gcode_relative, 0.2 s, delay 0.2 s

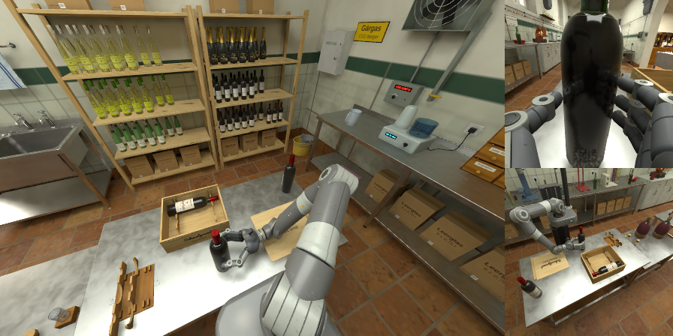R 375 106 118, 0 100 -3, 100 0 0, 80, tips 0 -53 176, 30 50 178, 0 50 178, -30 51 179. Base. Camera 18 122 892, 70 -31 -64, -41 -91 0

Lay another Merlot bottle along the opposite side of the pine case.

G91 G1 X0.0 Y0.0 Z0.0 A0.0 B0.0 C0.0 S69.3
M100 (thumb) 0.0 -1.0 0.1
M100 (index) 0.0 -2.1 0.0
M100 (middle) 0.0 -2.1 0.0
M100 (ring) 0.0 -2.1 0.0
